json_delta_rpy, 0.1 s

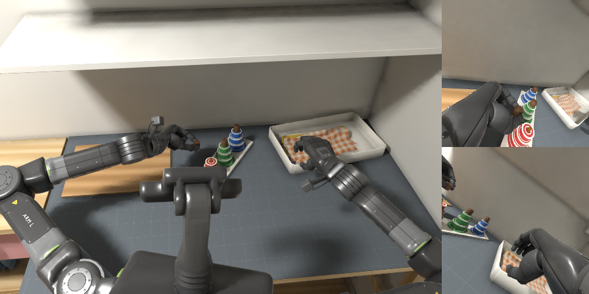R 626 -197 107, 54 30 -79, 69 38 61, 30, tips 15 24 124, 21 69 125, 4 69 125, -13 70 122, -28 72 109. L 600 122 126, 27 -80 -54, -95 -32 1, 7, tips 15 -31 124, 15 -61 125, 7 -45 62, -10 -43 56, -22 -42 51. Base. Camera -198 -105 855, 73 14 -67, 19 -98 1

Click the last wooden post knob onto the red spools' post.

{"right": {"grip": 0.31}, "left": {"position": {"x": -2.5, "y": -9.8, "z": -5.0}, "rotation": {"roll": -2.5, "pitch": -0.6, "yaw": 0.0}, "grip": 0.00}}
